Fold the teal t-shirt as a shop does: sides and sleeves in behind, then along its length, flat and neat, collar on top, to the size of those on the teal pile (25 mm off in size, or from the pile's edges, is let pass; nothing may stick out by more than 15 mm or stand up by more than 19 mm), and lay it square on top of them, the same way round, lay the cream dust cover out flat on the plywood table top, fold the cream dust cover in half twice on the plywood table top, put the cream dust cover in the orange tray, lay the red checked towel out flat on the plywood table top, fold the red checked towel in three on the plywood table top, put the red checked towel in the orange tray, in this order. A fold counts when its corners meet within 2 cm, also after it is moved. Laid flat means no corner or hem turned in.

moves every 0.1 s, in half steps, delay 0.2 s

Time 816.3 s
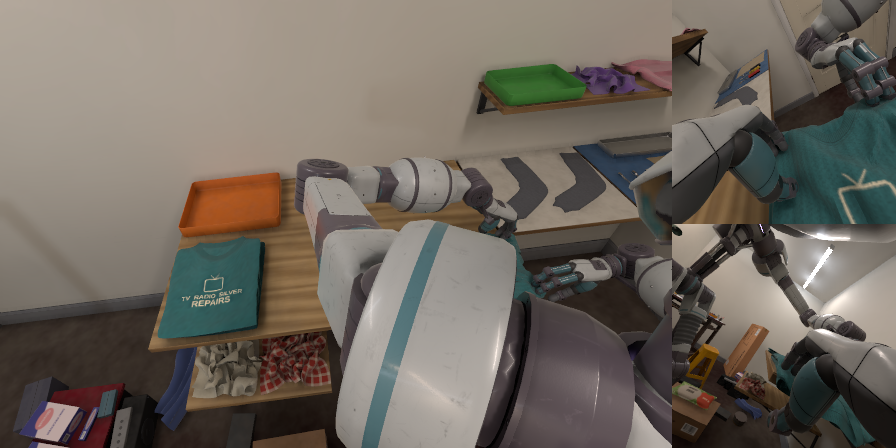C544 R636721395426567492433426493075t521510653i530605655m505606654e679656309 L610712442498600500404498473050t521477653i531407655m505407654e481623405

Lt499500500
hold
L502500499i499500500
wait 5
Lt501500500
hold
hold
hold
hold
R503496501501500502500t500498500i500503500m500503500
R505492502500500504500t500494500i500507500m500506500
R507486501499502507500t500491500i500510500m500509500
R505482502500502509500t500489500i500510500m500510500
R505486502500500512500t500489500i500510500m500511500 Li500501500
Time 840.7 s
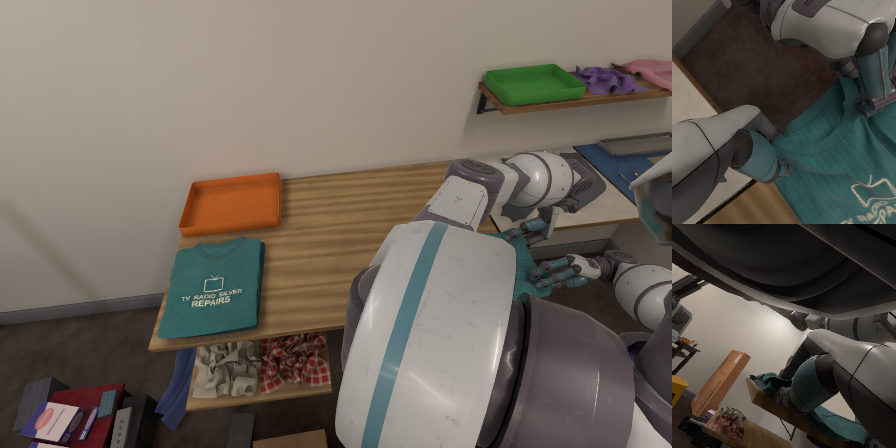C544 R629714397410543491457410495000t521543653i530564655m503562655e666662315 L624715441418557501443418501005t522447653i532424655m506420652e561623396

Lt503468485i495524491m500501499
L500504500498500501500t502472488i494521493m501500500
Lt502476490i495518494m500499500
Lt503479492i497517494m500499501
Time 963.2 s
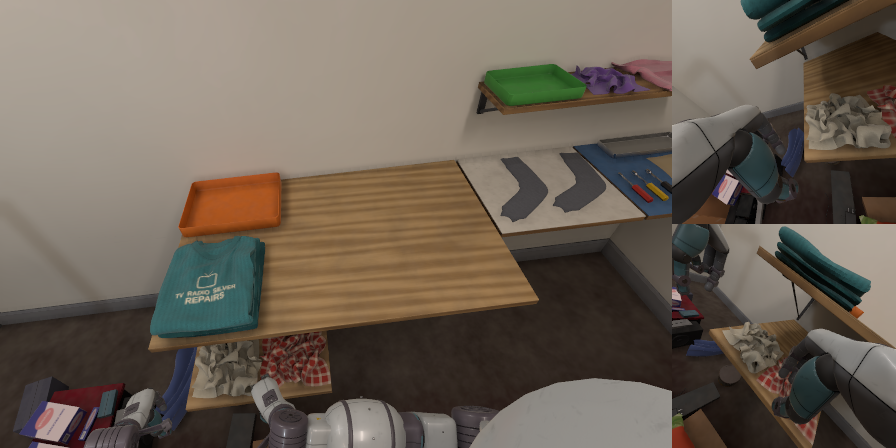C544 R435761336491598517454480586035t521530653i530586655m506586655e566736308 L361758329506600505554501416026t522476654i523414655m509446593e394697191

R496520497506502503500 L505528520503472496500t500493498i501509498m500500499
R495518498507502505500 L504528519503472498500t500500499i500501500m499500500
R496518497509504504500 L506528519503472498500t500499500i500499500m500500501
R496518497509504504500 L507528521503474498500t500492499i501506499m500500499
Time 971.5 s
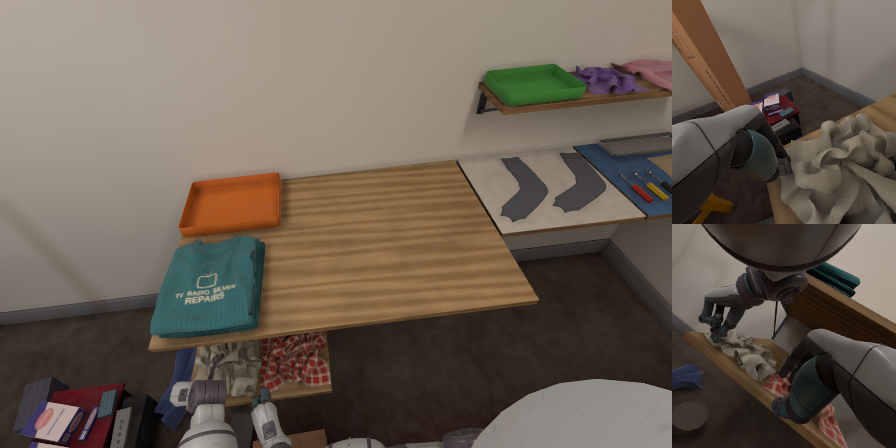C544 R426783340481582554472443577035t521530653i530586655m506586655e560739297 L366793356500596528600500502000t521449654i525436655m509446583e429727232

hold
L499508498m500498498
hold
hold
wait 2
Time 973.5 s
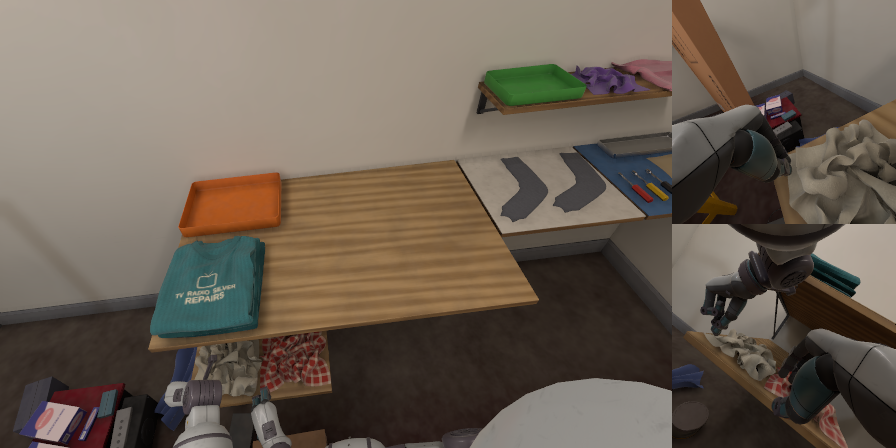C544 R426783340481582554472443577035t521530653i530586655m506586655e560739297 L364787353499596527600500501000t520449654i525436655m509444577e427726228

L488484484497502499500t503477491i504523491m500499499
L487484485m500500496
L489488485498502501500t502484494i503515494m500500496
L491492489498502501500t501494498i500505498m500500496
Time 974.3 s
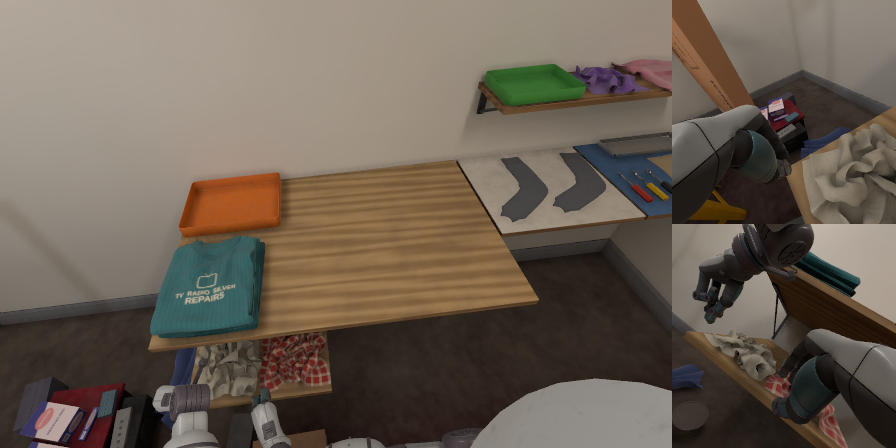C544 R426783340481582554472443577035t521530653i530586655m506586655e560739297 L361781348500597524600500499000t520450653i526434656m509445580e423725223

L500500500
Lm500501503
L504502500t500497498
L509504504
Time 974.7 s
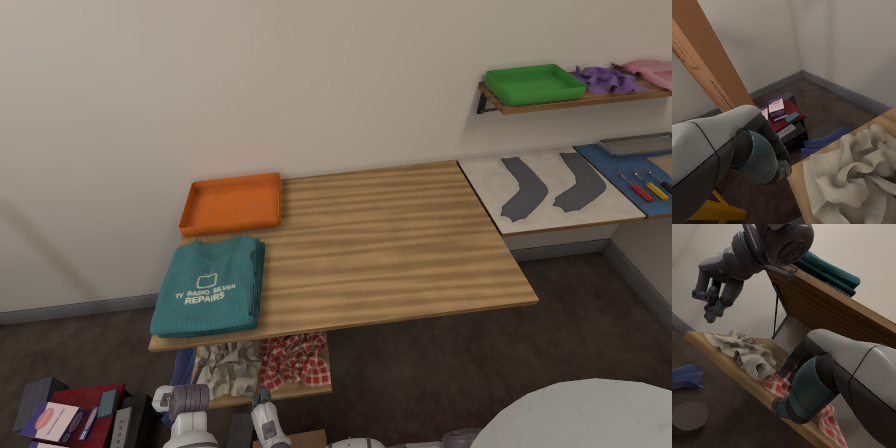C544 R426783340481582554472443577035t521530653i530586655m506586655e560739297 L361781348500597524600500499000t520450653i526434656m509445583e423725223

L516508507
L518512511t501497499i500502499e504500507
L520516512
L520518512
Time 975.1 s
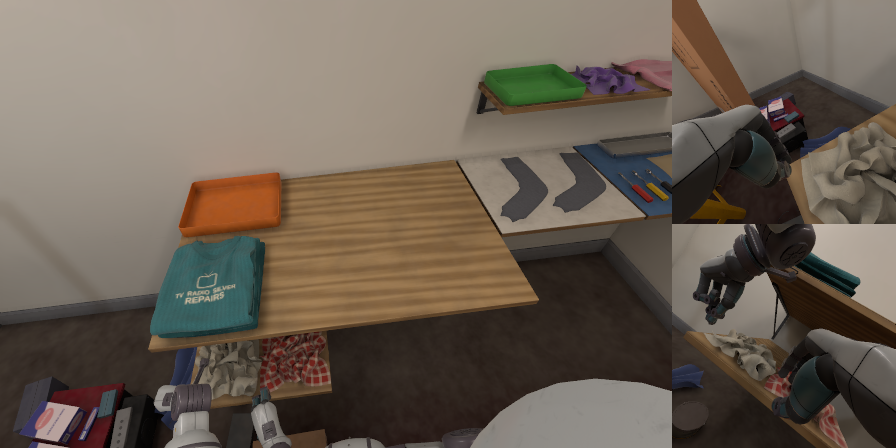C544 R426783340481582554472443577035t521530653i530586655m506586655e560739297 L363782349500597524600500499000t520450652i526434656m509446585e425726224

L520520512
L518522511
L514522513
L511524512
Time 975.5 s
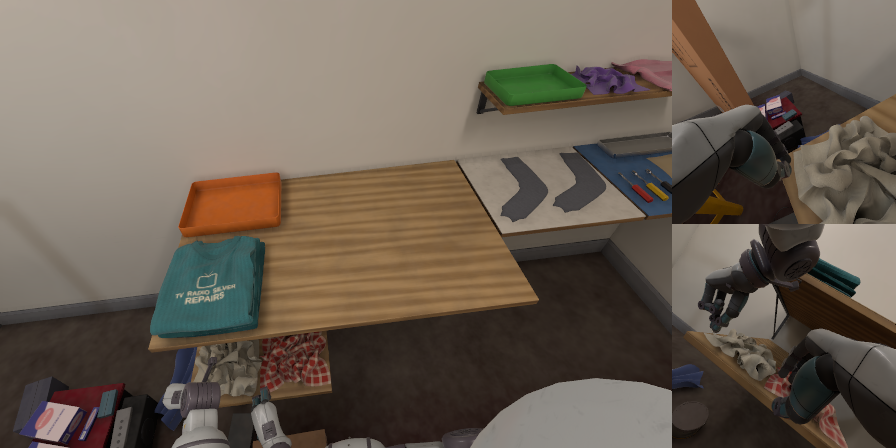C544 R426783340481582554472443577035t521530653i530586655m506586655e560739297 L367786351500597524600500499000t520450652i526434655m509446585e427727226

L509524511
L507522508
L503516505
L502512503
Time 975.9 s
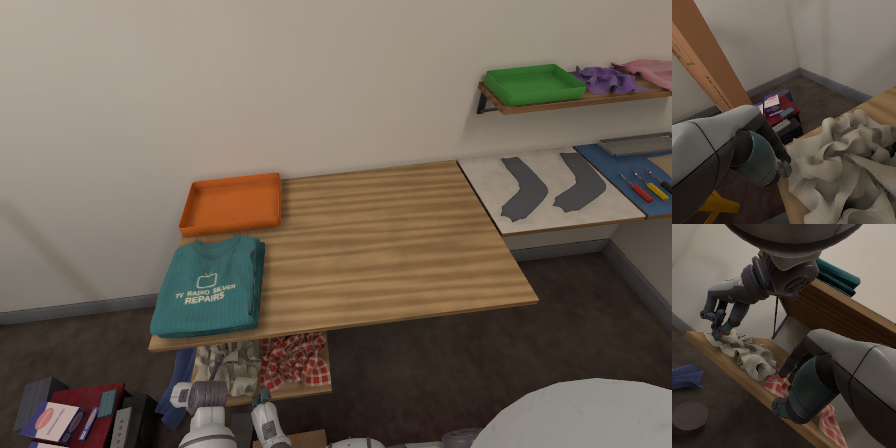C544 R426783340481582554472443577035t521530653i530586655m506586655e560739297 L369791353500597524600500499000t520450652i526434655m509446585e429727229

L501506502
hold
Lt501488497i501511496m500500501
Lt503474491i504525489
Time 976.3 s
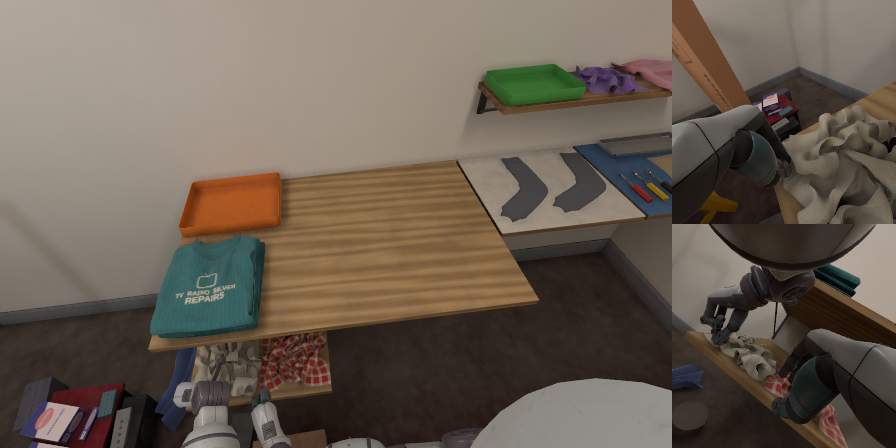C544 R426783340481582554472443577035t521530653i530586655m506586655e560739297 L369793354500597524600500499000t520450652i526434655m509446585e430728230

Lt505462483i507537480m500499498
L500502500t506467484i508533483m500500496
Lt505476488i506526488
L501504502t505484492i505519492m500500496
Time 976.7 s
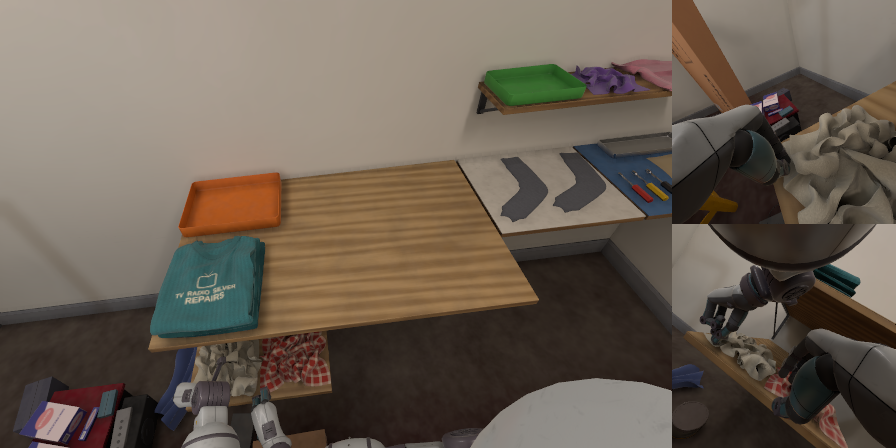C544 R426783340481582554472443577035t521530653i530586655m506586655e560739297 L369793354500597524600500499000t518446652i525435655m509445584e430728230

Lt504491495i504512496m500500496
Lt502495499i499507498
L498502501t504490498i495508497m500499497
Lt506483495i499518491m500498499
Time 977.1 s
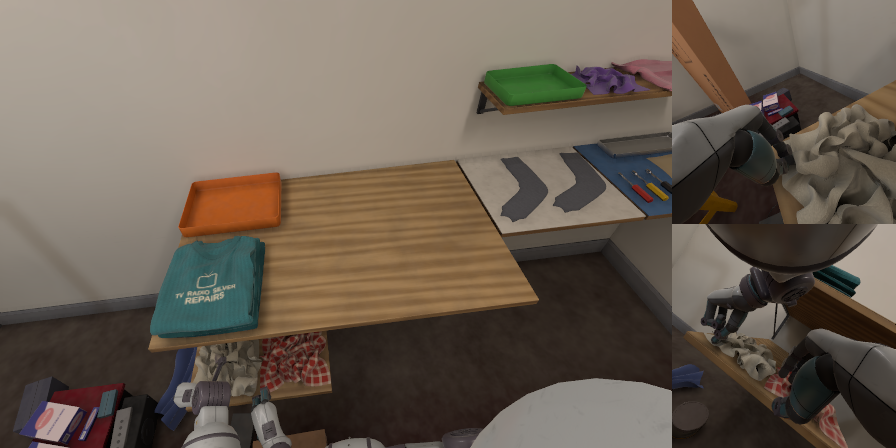C544 R426783340481582554472443577035t521530653i530586655m506586655e560739297 L369794354500597524600500499000t518441649i533441653m509446579e430728230

L500504500t508488497i500514494
Lt508489497
Lt510485495i502517492
Lt508483493i499518491m500501501
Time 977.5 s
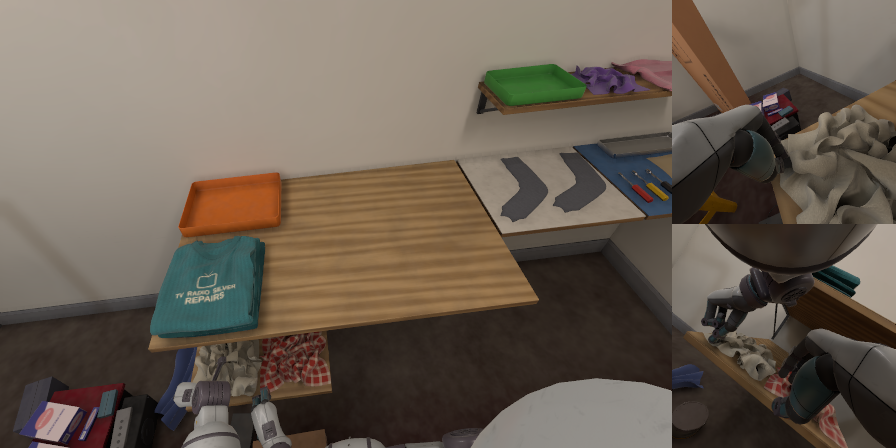C544 R426783340481582554472443577035t521530653i530586655m506586655e560739297 L369794354500597524600500499000t514440649i529442653m509443578e430728230

Lt508479491i500521489
Lt511476489i504525486
Lt513472487i506528483
Lt513471486i506529483
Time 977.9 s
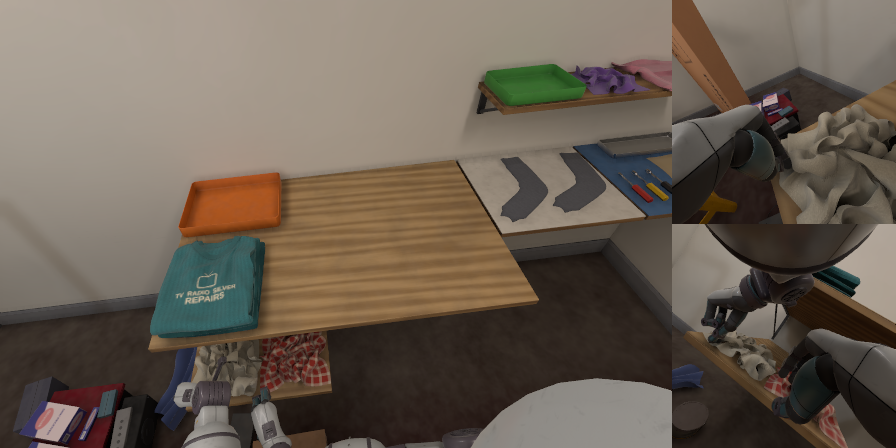C544 R426783340481582554472443577035t521530653i530586655m506586655e560739297 L369794354500597524600500499000t512438649i527444652m508443578e430728230

L496504497t513471486
L494504497
L492504493
L488504491
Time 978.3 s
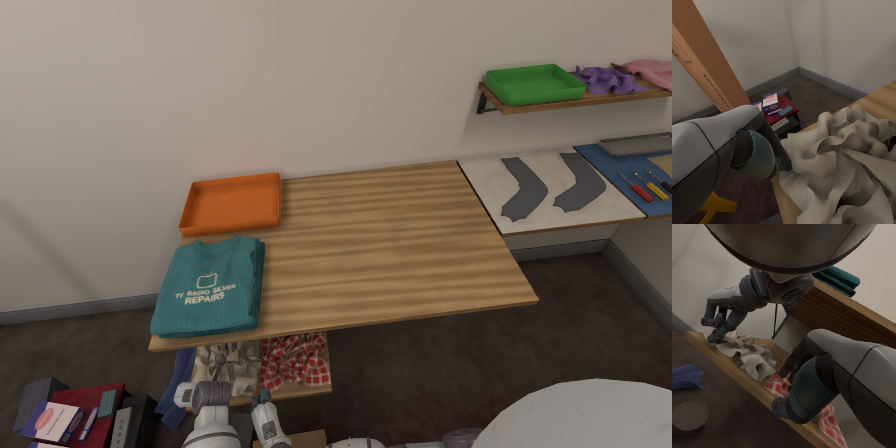C544 R426783340481582554472443577035t521530653i530586655m506586655e560739297 L369794354500597524600500499000t513437649i527448651m508443578e430727230

L484504488
L482504489499500498500
L484506488
L483506486
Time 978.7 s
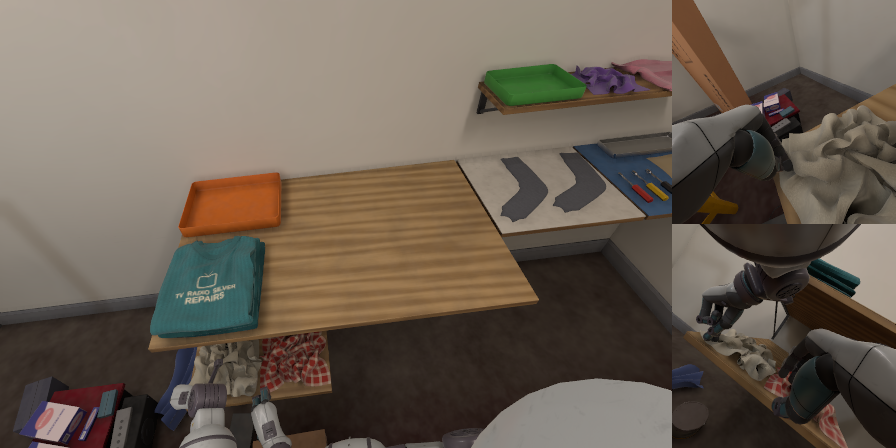C544 R426783340481582554472443577035t521530653i530586655m506586655e560739297 L366794352500597524600500499000t513437649i527448650m508443578e429727229

L482506485
L481506486
L481506487
L483506486
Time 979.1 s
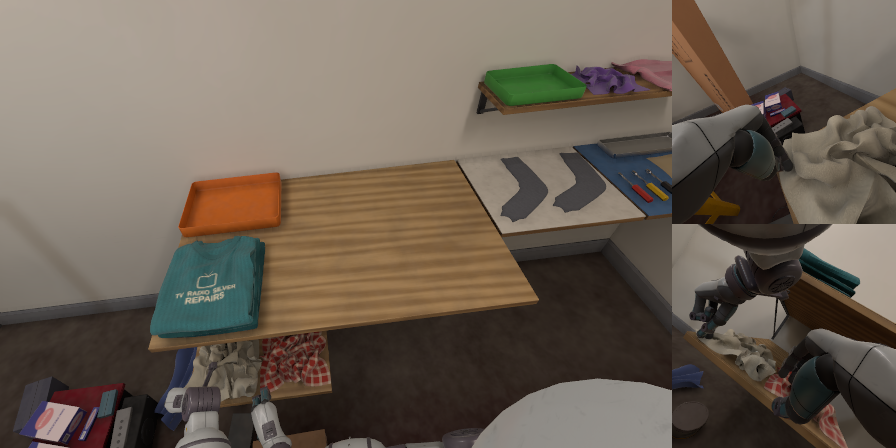C544 R426783340481582554472443577035t521530653i530586655m506586655e560739297 L363794350501597524600500499000t513437649i527448650m508443578e427727227

L484506488
L485506490
L489506492
L492506493
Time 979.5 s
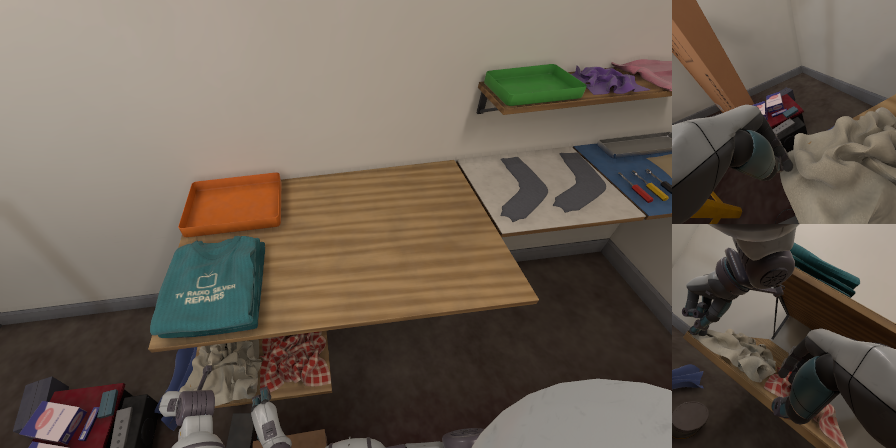C544 R426783340481582554472443577035t521530653i530586655m506586655e560739297 L360794348501597524600500499000t513437649i527449650m508443578e426726226

hold
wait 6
L499496498
L499490498
L499480498
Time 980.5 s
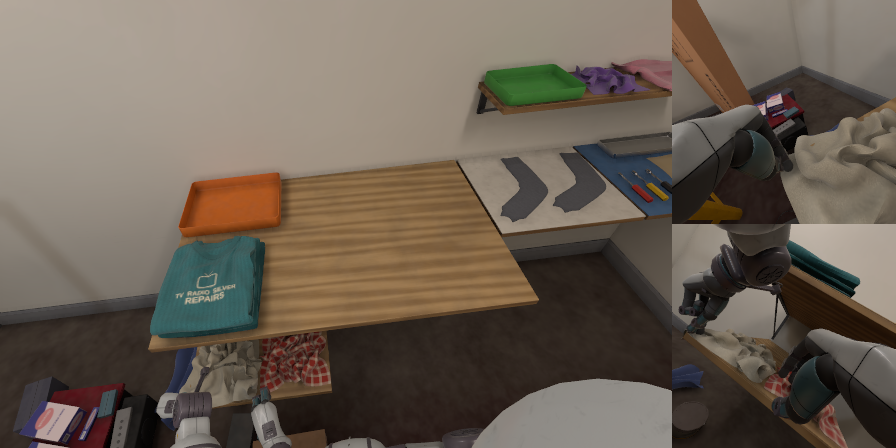C544 R426783340481582554472443577035t521530653i530586655m506586655e560739297 L359794347501597524600500498000t513437649i527449650m508443578e426726225

L501472497501502502500
L500470496499510503500
L501474493496518505500
L500478491494524506500t509511504i498486505m500502504
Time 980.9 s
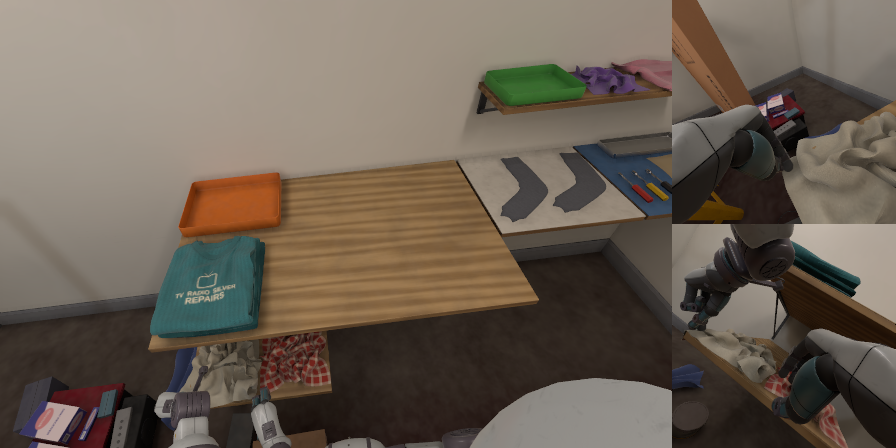C544 R426783340481582554472443577035t521530653i530586655m506586655e560739297 L359790347500597524600500498000t513437649i528449650m508443578e424726223

L500478488496528505500t508512505i498486504m500502508
L499478487497530506500t507511505i499487504m500502511
L499482482497530506500t508497500i501500499m500500501
L499486482497528506500t507501501i501497501m500500497
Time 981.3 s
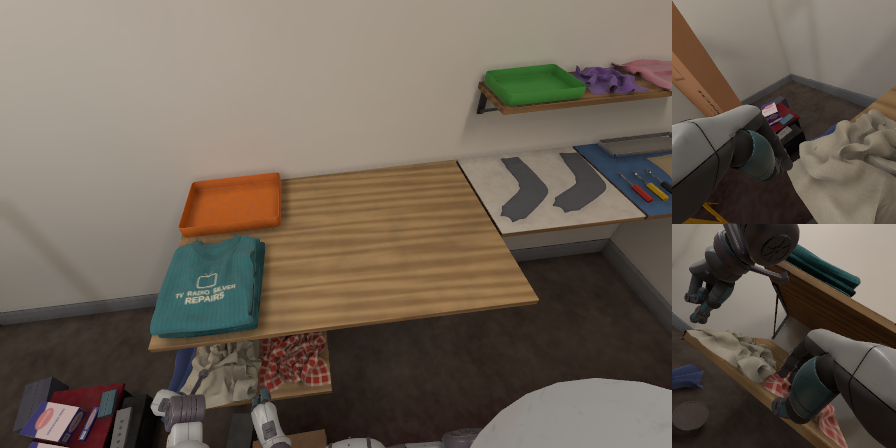C544 R426783340481582554472443577035t521530653i530586655m506586655e560739297 L359785344500598521598504480000t512441650i527446651m508445582e419723216

L497488479496528505500t507506502i501492503e465476458
L497490479496526505500t506506503m501501498
L498494480497524504500t505506503i501491504m500501500
L498498485499518503500m500501502
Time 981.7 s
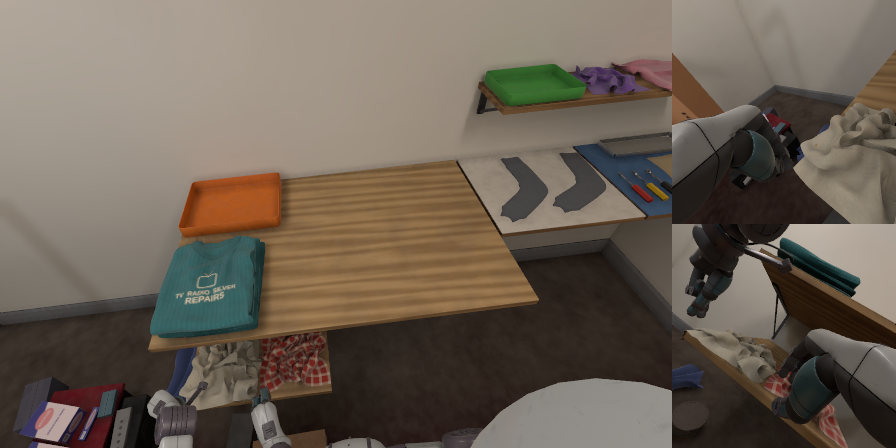C544 R426783340481582554472443577035t521530653i530586655m506586655e560739297 L358782341499598518592508461000t513440650i529446650m508444582e413719208

L498500488498512501500t504506502
Li501493503m500501502
Lt503506502
L500500500500500500500t503506502i502493503
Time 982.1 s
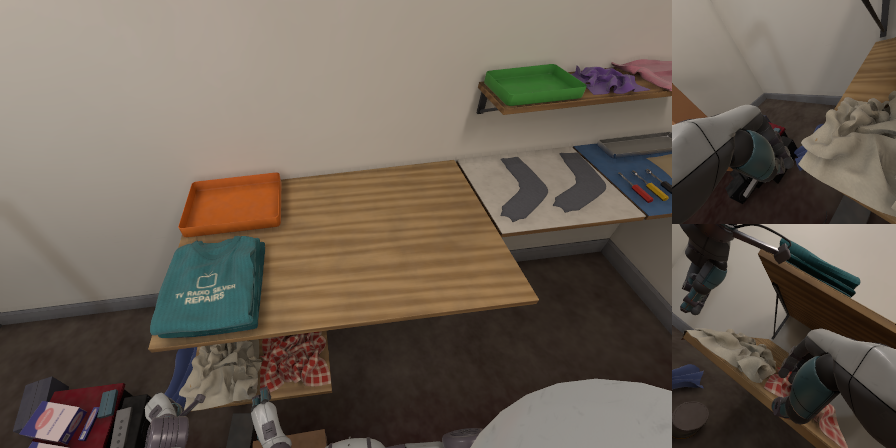C544 R426783340481582554472443577035t521530653i530586655m506586655e560739297 L358781337499599516587509451000t513441650i529444652m508445584e411717204

hold
L500500500
L503502505500496500500
L505504509501492497500t502495498i501505498m500500501
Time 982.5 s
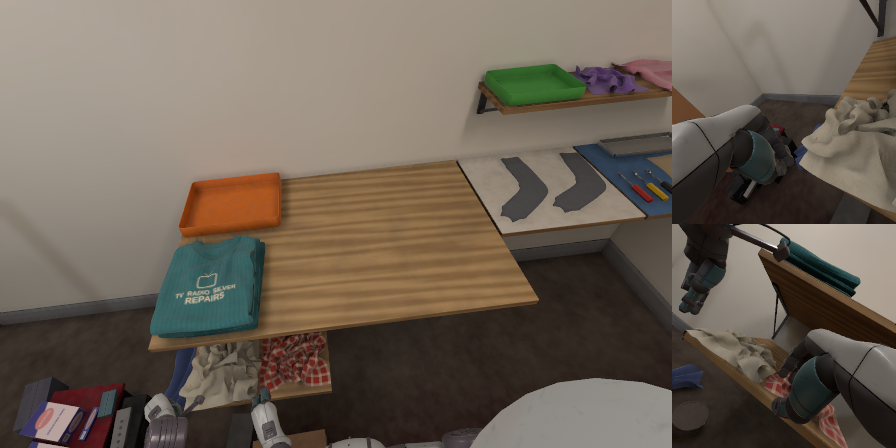C544 R426783340481582554472443577035t521530653i530586655m506586655e560739297 L358781337499599516586509450000t515446651i531438655m508446585e411717204

L510508513503486496500t503481492i500521490
L512512516503480496500t505469484i505531483m500500498
L516518521504474495500t505476488i508525487m500500496
L515520523504472495500t506487494i505512494
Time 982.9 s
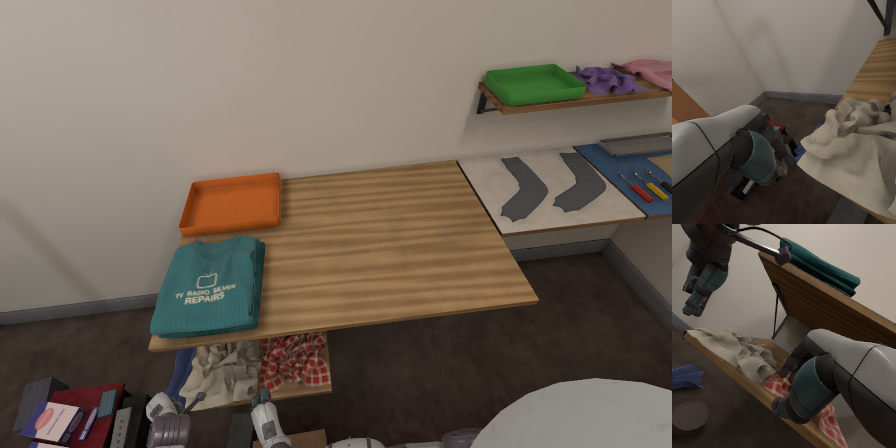C544 R426783340481582554472443577035t521530653i530586655m506586655e560739297 L359782339500598517590508457000t512443650i526440653m508446586e414720207

L515522523504470495500t505497500i506495502m500500497
L515522523504470495500t504503503i505489505m500500496
L515524523503472494500t503510505i504483506e532516544
L516524521503476494500t501510505m500500497
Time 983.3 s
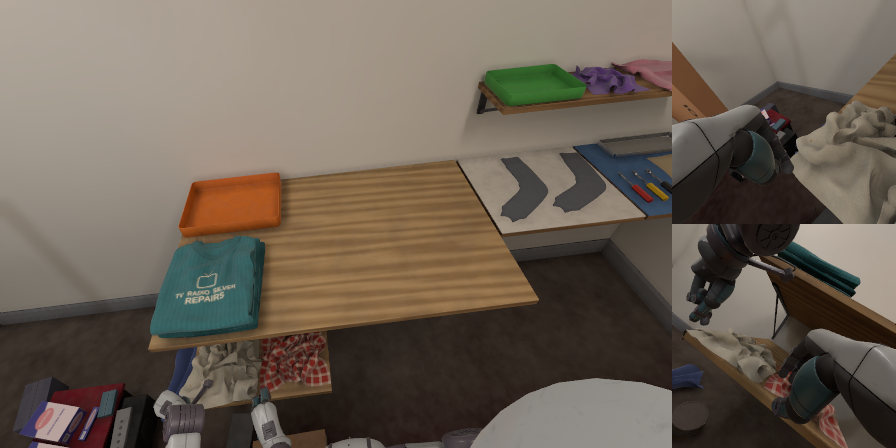C544 R426783340481582554472443577035t521530653i530586655m506586655e560739297 L362786344500598520597505476000t513438647i529452648m508444583e422725216

L513522518503478496500m500501500
L511522515503482496500t501497500i500503499m500501503
L508516514503486498500t504480492i499521491m500501504
L504512507502490499500t506468486i503530486m500500501
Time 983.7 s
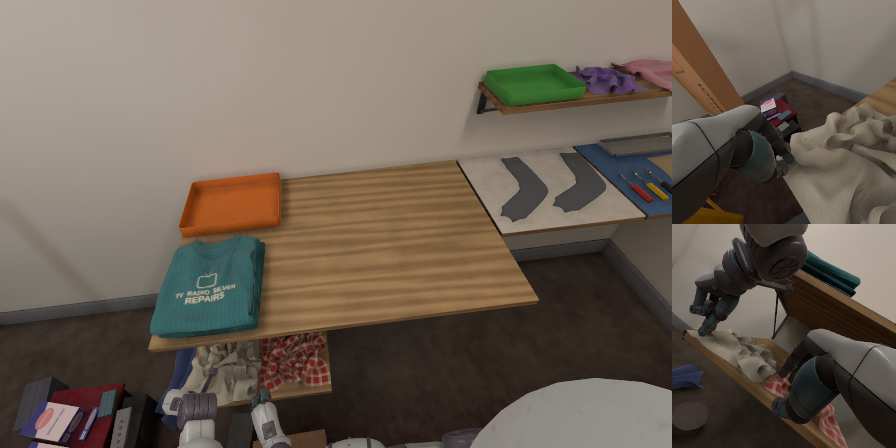C544 R426783340481582554472443577035t521530653i530586655m506586655e560739297 L365791348501597523600501492000t515447652i532436653m508444580e428728224

L505506504500494500500t506477491i504522490m500500497
L500502500t509486496i503510496m501500497
Lt509485495i503507497m501500497
Lt510480492i504511494
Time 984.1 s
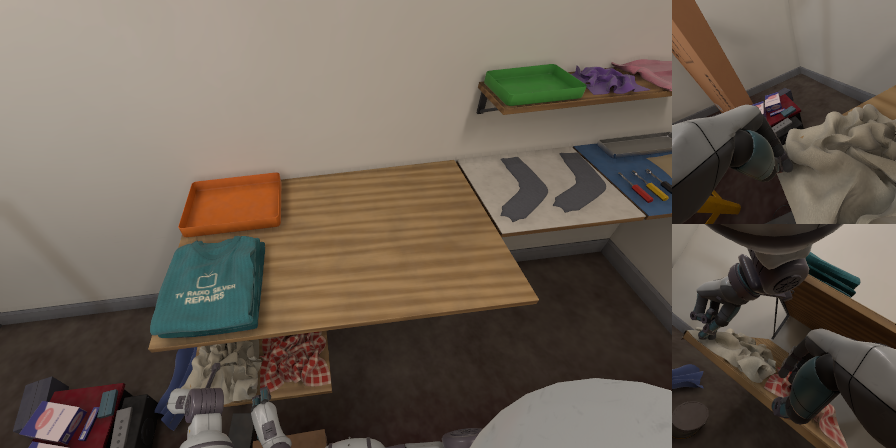C544 R426783340481582554472443577035t521530653i530586655m506586655e560739297 L366793350500597524600500499000t512439649i528451648m508443582e429728226

Lt511477490i504515492
Lt512473488i505518489
Lt513471486i506521487
Li505521487
L500502500
Lt513471486m500502498
L501504502
hold
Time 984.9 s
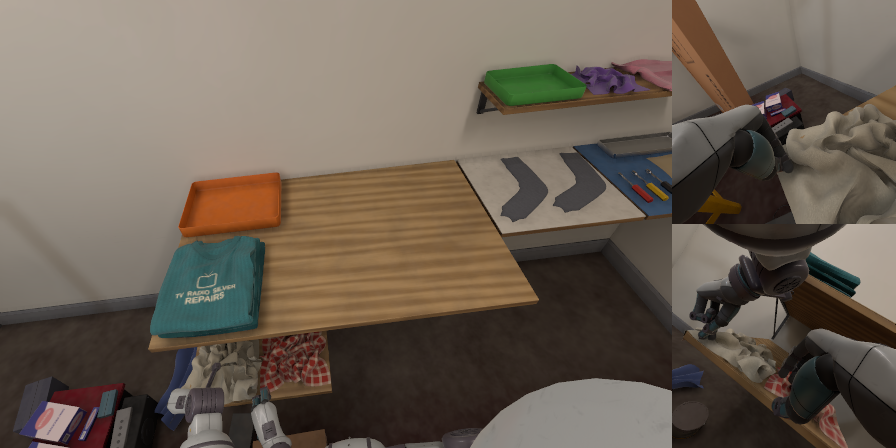C544 R426783340481582554472443577035t521530653i530586655m506586655e560739297 L366794350500597524600500498000t512438649i528452649m509442581e429728226

hold
L500502500
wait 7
L497502499
L493502499
L488502500
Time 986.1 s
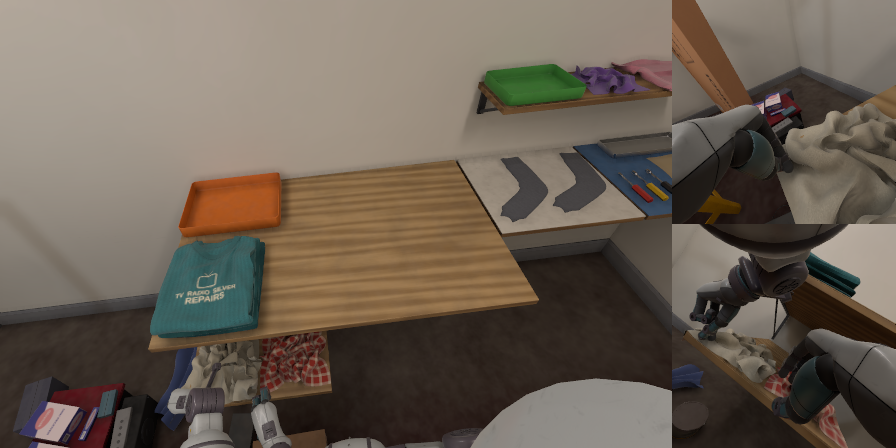C544 R426783340481582554472443577035t521530653i530586655m506586655e560739297 L366794350500597524600500498000t512438649i528452649m509442581e430728226

L484502500
L481502499
L478502498
L478502498502500499500
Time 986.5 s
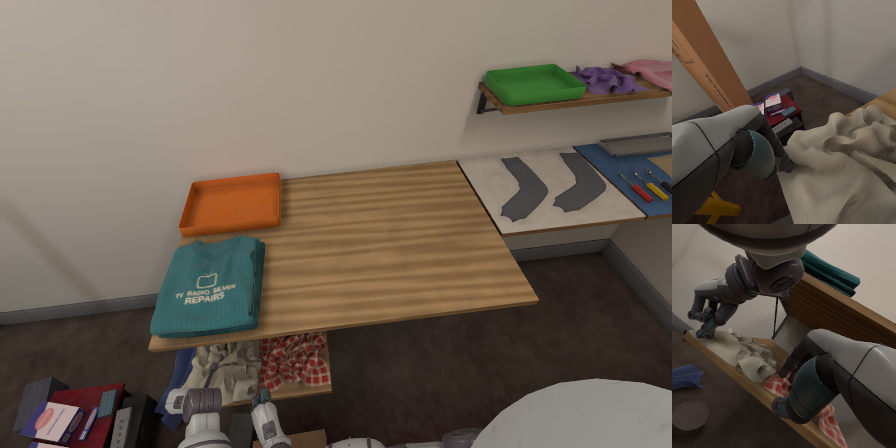C544 R426783340481582554472443577035t521530653i530586655m506586655e560739297 L363794350500597524600500498000t512438649i528452649m509442581e429728227

L478502498
L481502499
L483502498
L486502499
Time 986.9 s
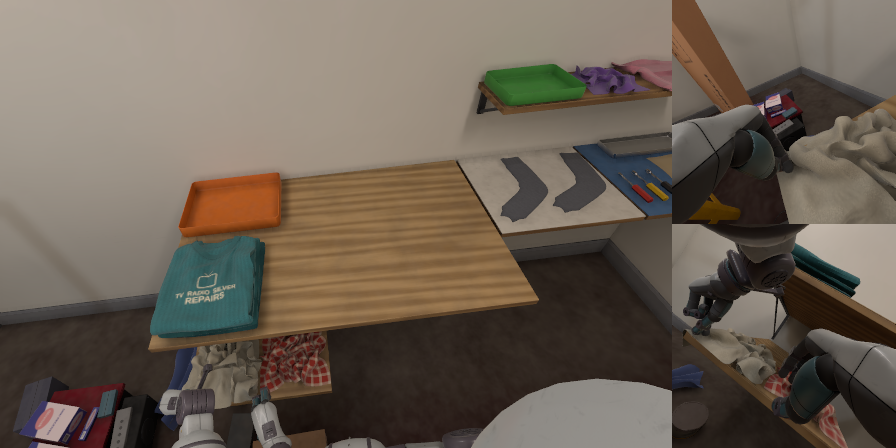C544 R426783340481582554472443577035t521530653i530586655m506586655e560739297 L359794349501597524600500498000t512438649i528452649m509442581e427727228

L490502499
hold
hold
hold
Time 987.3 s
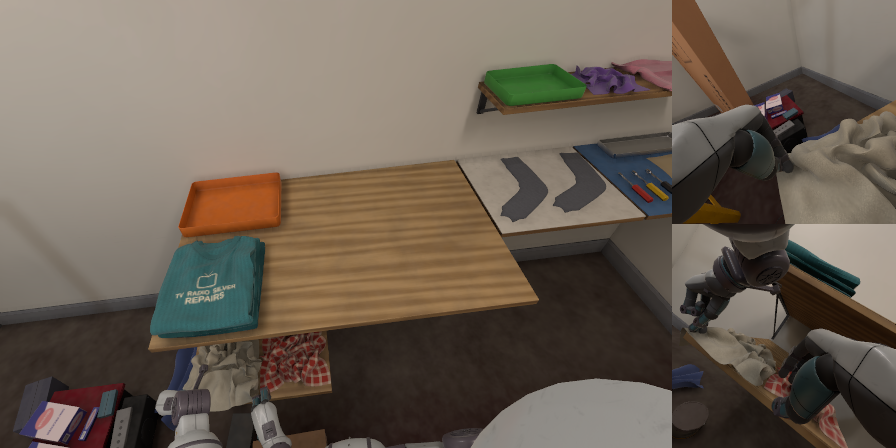C544 R426783340481582554472443577035t521530653i530586655m506586655e560739297 L357794349501597524600500498000t512438649i528452649m509442581e427726228

hold
hold
hold
hold
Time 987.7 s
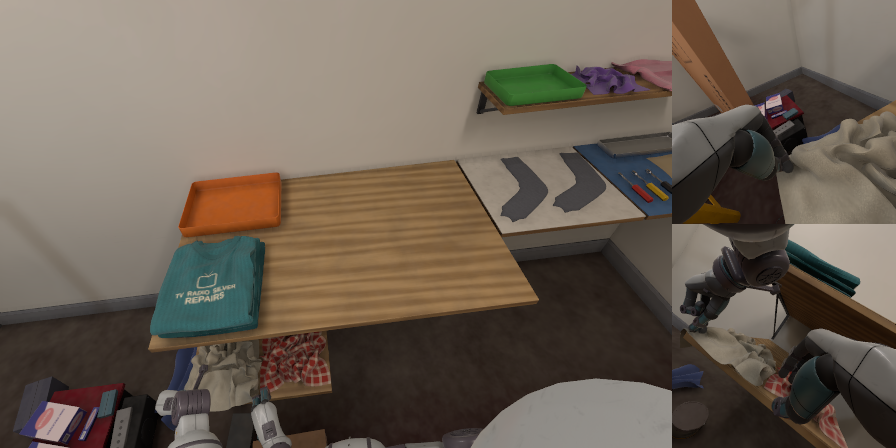C544 R426783340481582554472443577035t521530653i530586655m506586655e560739297 L357794349500597524600500498000t512438649i528452649m509442581e427726228

L500494500
L499486498
L499476498
L500472496
